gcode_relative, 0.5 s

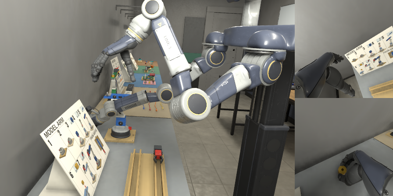R 732 -306 818, 37 18 -91, 46 -89 1, 23, tips 15 26 124, 24 64 125, 6 64 125, -10 40 63, -21 39 57. L 560 195 1244, 0 0 -100, -100 0 0, 96, tips 15 12 123, 21 -106 124, 4 -106 125, -13 -107 122, -28 -104 102. Base. Camera 537 948 1378, -11 -96 -25, -99 10 5

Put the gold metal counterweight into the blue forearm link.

T1 G91 G1 X0.2 Y-0.2 Z27.0 A0.0 B0.0 C0.0 S7.6
T1 M100 (thumb) -1.4 -6.3 2.3
T1 M100 (index) 0.3 0.7 0.6
T1 M100 (middle) 0.2 1.0 1.1
T1 M100 (ring) -0.4 0.4 -4.8
T1 M100 (little) -0.2 0.5 -3.4
